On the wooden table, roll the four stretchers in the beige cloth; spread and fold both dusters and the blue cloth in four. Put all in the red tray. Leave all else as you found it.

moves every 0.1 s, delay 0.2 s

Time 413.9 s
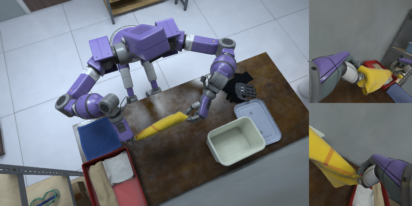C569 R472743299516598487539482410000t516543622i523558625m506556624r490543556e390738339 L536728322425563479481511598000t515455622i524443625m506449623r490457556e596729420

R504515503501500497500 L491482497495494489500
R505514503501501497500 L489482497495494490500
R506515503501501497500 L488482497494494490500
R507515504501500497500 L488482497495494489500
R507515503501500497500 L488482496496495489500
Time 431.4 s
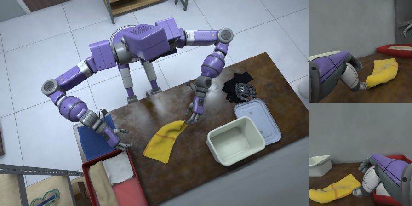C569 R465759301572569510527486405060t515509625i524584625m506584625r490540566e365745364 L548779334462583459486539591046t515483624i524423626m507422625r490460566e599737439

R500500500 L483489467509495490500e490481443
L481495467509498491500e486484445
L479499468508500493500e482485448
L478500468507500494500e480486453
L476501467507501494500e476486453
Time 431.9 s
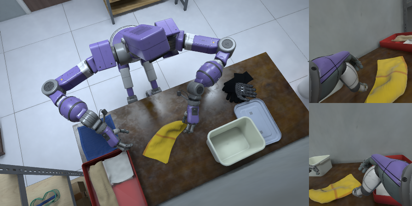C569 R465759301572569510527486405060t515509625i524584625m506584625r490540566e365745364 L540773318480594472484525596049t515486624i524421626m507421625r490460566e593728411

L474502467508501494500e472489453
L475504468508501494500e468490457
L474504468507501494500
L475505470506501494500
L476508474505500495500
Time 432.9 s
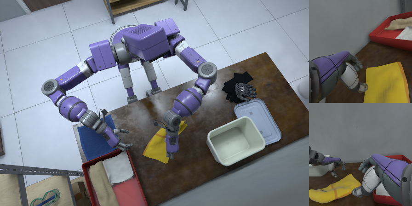C569 R465759301572569510527486405060t515509625i524584625m506584625r490540566e365745364 L515782288499600497489503599049t515486624i524421626m507421625r490460566e561724372

L497505497
hold
L501500500500500500500
hold
L500499500
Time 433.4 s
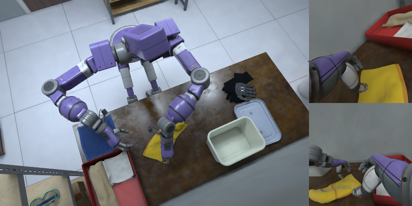C569 R465759301572569510527486405060t515509625i524584625m506584625r490540566e365745364 L513785286500600498489502599049t515486624i524421626m507421625r490460566e557726370

L500503500i500499500
L500509499
L500514499m500499500
L500515500
L501515500t500501500i500499500
L501515500
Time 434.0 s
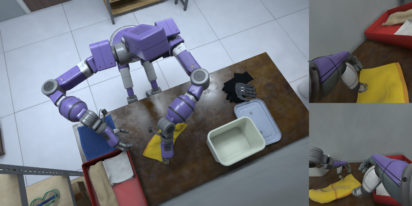C569 R465759301572569510527486405060t515509625i524584625m506584625r490540566e365745364 L513789286500600498489502599050t515486624i524421626m507420625r490460566e557728369

L500512500
L500506500
hold
hold
hold
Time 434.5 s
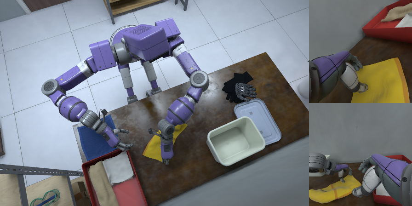C569 R465759301572569510527486405060t515509625i524584625m506584625r490540566e365745364 L513795286500600497489503599051t514486624i524420626m507420625r490460566e557731369

L500501500
L500502500
L500504500
L500504500
L500504500
L500505500500500499500t501500500
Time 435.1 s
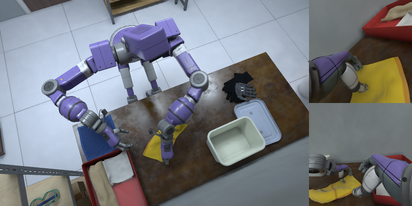C569 R465759301572569510527486405060t515509625i524584625m506584625r490540566e365745364 L513796285500600497489503599052t514487624i524420626m507420625r490460566e557732369

L500505501t501497500i500502500m499501500
L500505502t501491499i499504499m499504499r500499498
L500505503t501486499i499507499m500507499r500500497
L500505503t502485498i499507499m500507498r500500497
L500504503t502487498i500507499m500506499r500500497
L501504503t501490499i500506500m500506500r500500497
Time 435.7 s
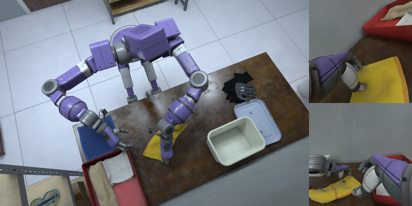C569 R465759301572569510527486405060t515509625i524584625m506584625r490540566e365745364 L513796286500600497489503599035t515476623i523426625m506426624r490460564e557732369

L500504503i500506500m500505500r500500497
L500504503t500495500i500506500m500505500r500500497
L500504504t500495499i500507499m500505499r500499497
L500505504t501495499m500505500r500499497
L500505504t501495499i499506500m500504500
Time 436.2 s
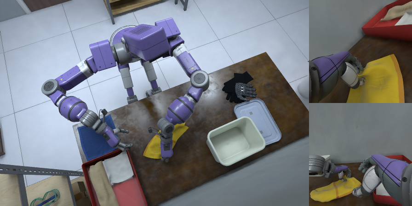C569 R465759301572569510527486405060t515509625i524584625m506584625r490540566e365745364 L513796287500600497489503599019t516466622i523432624m506433624r490460559e558732370

L500505504t500496499i499505500m500503500r500499498
L500505504t500496499m500503499
L500505504t500496499i500505499m500503499r500499499
L500505505m500503500r500499499
L500505505i500504499
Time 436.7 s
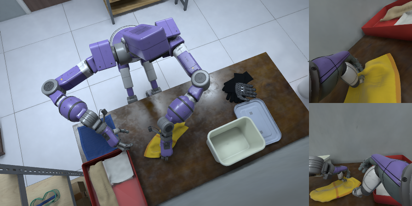C569 R465759301572569510527486405060t515509625i524584625m506584625r490540566e365745364 L512796289500600496489504599007t516461621i523437624m506439623r490458556e559732370

L500505504t500497500i500504500m500502500
L500505504i500504500
Lt500496499i499505499m500502499
Lt500496499i499506499m500503499
L500506502t501496499m500504499
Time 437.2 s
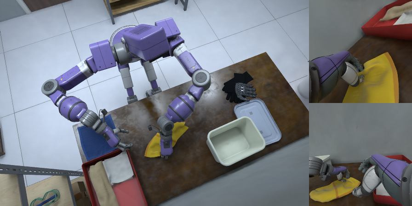C569 R465759301572569510527486405060t515509625i524584625m506584625r490540566e365745364 L512796290500600496489504599004t516459621i523439624m506441623r490457555e560732371

hold
Lt501495499
Li499505498m499504499
Lt500494498
L500504502i500506499
L500501502i500505499
L500497501
L500492500i499505499m500504499
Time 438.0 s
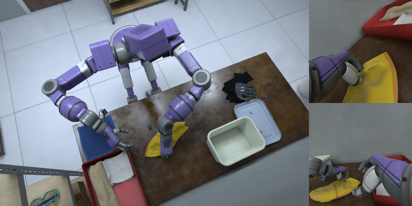C569 R465759301572569510527486405060t515509625i524584625m506584625r490540566e365745364 L512796291500600497489503599002t516459622i523442624m506442624r490457555e560731371

L500487499t501493498
L500485499
L500487498m500504498
L500491498t501492497i499505498m500505498
L500495499
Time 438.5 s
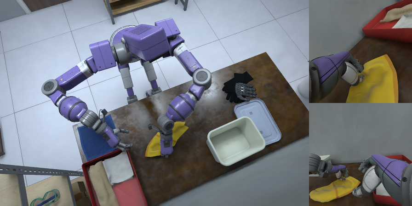C569 R465759301572569510527486405060t515509625i524584625m506584625r490540566e365745364 L512791291501600497489503599001t516459622i523443625m506443624r490457555e560729371

hold
hold
hold
hold
R501500498500501503500 L501500500500502502500
R502500496500501505500 L502500499500505504500
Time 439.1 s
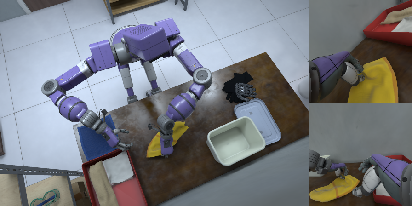C569 R465759301572569510527486405060t515509625i524584625m506584625r490540566e365745364 L512789290501600497489503599001t516459622i523443625m506443624r490457555e560728371

R505500494500502507500 L503501499500507505500
R506501494500503509500t500501500i500499500 L504501499499509506500
R507503493500503510500 L503501500499510507500e512503508
R508504493500503510500m500499500 L504500499500510508500
R509505494500503510500 L503500499500510508500
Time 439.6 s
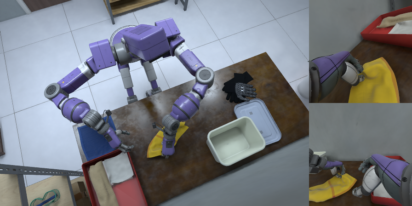C569 R467760298562578508525490404059t515510625i524584625m506584625r490540566e370747357 L513789290491600497502503600001t516459622i523443625m506444624r490457555e565730374

R510506494500503510500i500499500 L503502499500510507500
R511507494500502510500t500501500 L503501499500509507500
R511508495500502510500t501500500 L503501500500509507500
R512508495500503510500t500501500m500499500 L503500499500510507500
R512508495500503510500t501500500 L502501499500510507500
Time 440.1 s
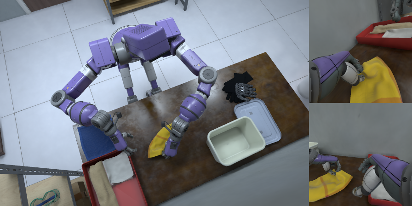C569 R472764295548588506522494403057t515511625i524583625m506583626r490540566e379750348 L514789290478598500519504598001t516459622i523443625m506444624r490457555e569735377

R512509495500503510500t500505499i500497500m500497499 L502502499500510507500
R513510495500502510500t500500499i500499500m500499500 L502502500499510507500
R513510496499503510500t499500500 L502501500499508506500
R514511496499504510500t500499500 L501501500500505504500
R515512496499505511500 L500501500500503502500
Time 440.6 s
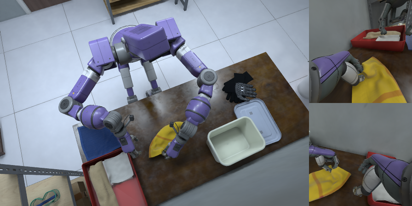C569 R478769293532595504518498402054t515512624i524581625m506581625r490540566e391750340 L515790289467594504535508593001t516459622i523443625m506444624r490457555e570743378

R516515497499505511500t500501500i500499500m500499500 L500501500
R518517498499506511500 L501501499500500500500
R520520498499506511500t500501500e532500488
R522520498498506511500
R521520499498505510500 L501501500
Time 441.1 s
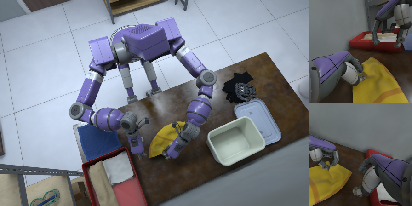C569 R485777291513599500508499400053t515513624i524581625m506581626r490540566e406751333 L515790289465594505537509593001t516459622i523443625m506444624r490457555e569745378

R517516500499504508500
R512512500499503506500 L500501500
R506506500
R502502500
hold
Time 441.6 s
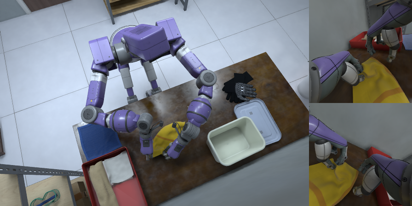C569 R493784291500600497502497400053t515513624i524581625m506581626r490540566e419752331 L515791289465594505537509593001t516459622i523443625m506444624r490457555e569745378

hold
R504500502500500499500
R508499503500500498500 L500501500500501501500
R511499505501499497500 L501501500500502502500
R511500505501499496500 L501501500500502503500
R508504504500499497500 L500501500
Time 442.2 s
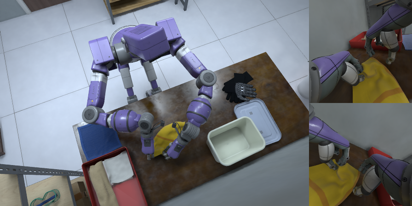C569 R495784291502600497502497400053t515513624i524581625m506581626r490540566e421753331 L515791289464593505537509592001t516459622i523443625m506444624r490457555e569746378

R505508502 L500501500
R502514501
R501517500
R500517500
R500515500e497504501
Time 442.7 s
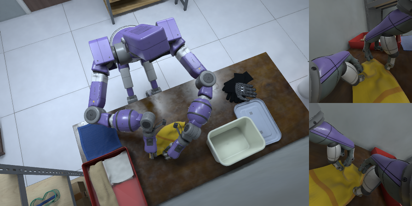C569 R498788293505600498503498400053t515513624i524581625m506581626r490540566e421756331 L515791289462593506538510592001t516459622i523443625m506444624r490457555e569747378

R500512500
R500508500
L500500500
R500502500
hold
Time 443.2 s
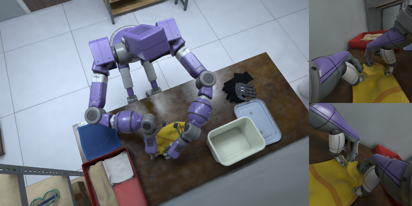C569 R498795293505600498503498400052t515513624i524581625m506581625r490540566e421758332 L515791289463593506538510592001t516459622i523443625m506444624r490457555e569747378

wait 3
R500502500
R500503500
R500503500
R500503500t500503500i500497500m500497500
R500504500t500505500
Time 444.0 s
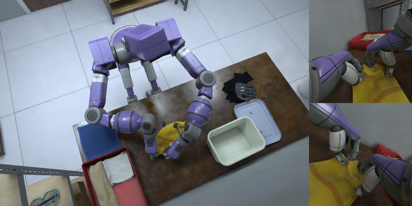C569 R498795293505600498503498400052t515513624i524581625m506580625r490540566e421758332 L515791289463593506538510592001t516459622i523443625m506444624r490457555e569747378

Rt501511499i500495500m500495499r500500497
Rt501515498i499493499m500493498
R500504500t501514498i499493499m500493499r500500497
Rt500510498i499494499m500493499r500500497
Rt500503500i500496500m500496500
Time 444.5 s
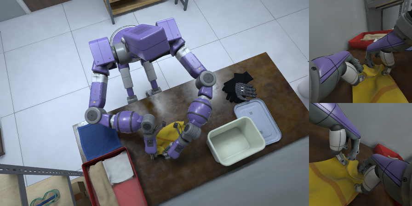C569 R498796293505600497503497400028t516529622i523572624m506572624r490540563e421758332 L515791289463593506538510592001t516459622i523443625m506444624r490457555e569747378

R500503501t499499501m500498501r500500497
Rt499497501r500501497
R500504501t499497501r500501498
Rt500497501
Rt500496501i500501501m500501501r500500502
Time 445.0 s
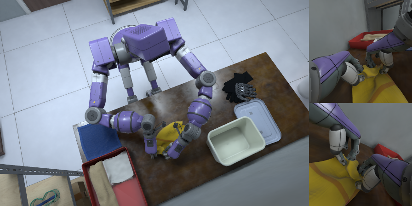C569 R498796292505600497503497400025t516529623i523569624m506569624r490541558e421759332 L515791289463593506538510592001t516459622i523443625m506444624r490457555e569747378

Rt500493501i501503501m500503501r500499505
Rt499492501m500504501r500499506
Rt499492501i501504500r500499505
Rt499493501m500504501r500500503 L501500500501500500500
Rt500497501i500500501m500500501
Rt500503500i499497500
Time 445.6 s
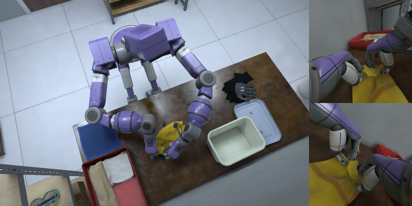C569 R498796293505600497503497400033t515524623i524572625m506571624r490540565e421759332 L516791290463593506538509592001t516459622i523443625m506444624r490457555e569747378

R499504501t501509499i499495499m500497500r500500497
Rt501514497i499493498m500494498
Ri500494499m500494499r500500497
R500503500t500508498i500495499r500500497
R500503500i500496500m500497500
